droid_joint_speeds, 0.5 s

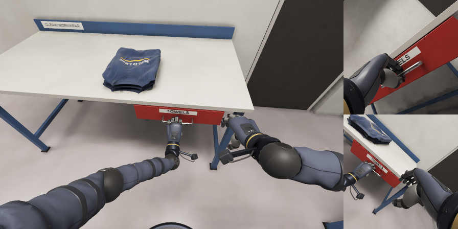R joints 64 61 -87 142 10 -72 81, 454 -154 902, 33 6 -94, 92 18 34, 60, tips 15 10 124, 21 84 125, 4 84 125, -12 85 122, -28 87 110. L joints 34 1 -78 39 -85 -64 139, 656 21 700, 90 -1 -43, -43 0 -90, 1, tips 15 -37 123, 20 -52 123, 4 -55 123, -12 -55 122, -27 -57 109. Torso joints 651. Base. Head 6 49. Camera 129 8 1360, 66 7 -75, 10 -100 0

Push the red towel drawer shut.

[0.00, 0.00, 0.00, 0.00, 0.00, 0.00, 0.00, 0.37, 0.000, 0.000, 0.000, 0.000, 0.000, 0.000, 0.000, 0.000, 0.000, 0.000, 0.000, 0.000, 0.000, 0.000, 0.000, 0.04, -0.05, 0.00, -0.12, -0.01, 0.02, 0.07, 1.00, 0.000, 0.000, 0.000, 0.000, 0.000, 0.000, 0.000, 0.000, 0.000, 0.000, 0.000, 0.000, 0.000, 0.000, 0.000, 0.000, 0.000, 0.000, 0.000, 0.00, 0.00]
